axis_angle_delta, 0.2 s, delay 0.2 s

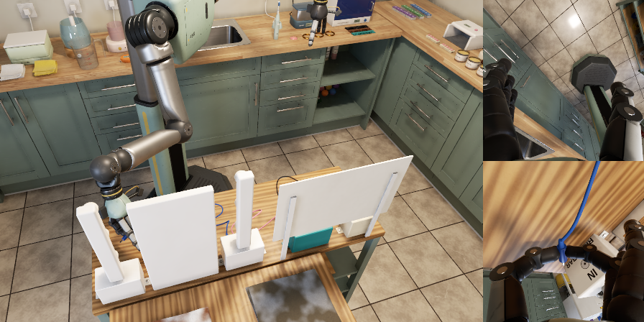R 234 -715 57, 31 -27 -91, 93 -12 35, 5, tips 0 -14 128, 23 83 143, 0 9 130, -23 84 143. L 501 418 275, 0 0 -100, 0 -100 0, 126, tips 0 76 145, 23 -74 147, 0 -74 147, -23 -74 147. Base. Camera 788 -1162 994, -27 67 -70, 92 39 1

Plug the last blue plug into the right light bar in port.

right position: -0.1 -1.8 0.3; rotation: -0.03 -0.51 0.86 17.4; gripper: 0.0; thumb: 0.0 1.4 -0.9; index: 0.0 -0.3 0.1; middle: 0.0 -2.2 -1.6; ring: 0.0 0.5 -0.3
left position: 0.0 0.0 0.0
base: 0.0 0.0 0.0
